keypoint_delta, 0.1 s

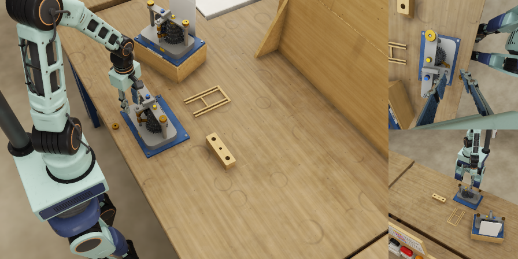R -225 1105 903, 0 100 -1, -56 -1 -83, 42. Base. Camera 1301, 0 81 58, 100 0 0

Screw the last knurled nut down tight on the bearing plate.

R480512508476500509520500491 B500500500
